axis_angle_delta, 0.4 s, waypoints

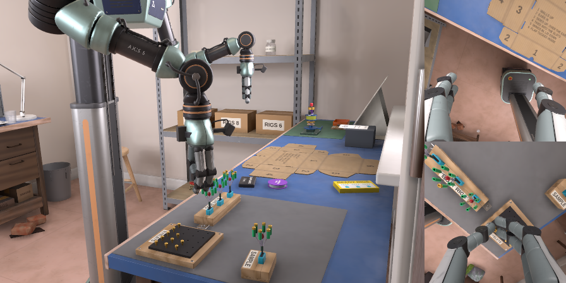R 296 -512 114, 0 0 -100, 46 -89 0, 0, tips 0 -8 145, 12 7 146, -12 8 147. L 419 312 209, 0 0 -100, 0 -100 0, 126, tips 0 75 145, 12 -74 147, -12 -74 147. Base. Camera 383 -1301 389, -7 97 -22, 100 6 -3

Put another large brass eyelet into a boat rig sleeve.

right position: 2.9 7.7 0.6; rotation: 0.01 -0.01 -1.00 16.3; thumb: 0.0 0.2 -0.1; index: 0.0 0.0 0.0; middle: 0.0 -0.3 -0.1
left position: 0.0 0.0 0.0; rotation: -0.74 -0.67 0.02 0.1
base: 0.0 0.0 0.0
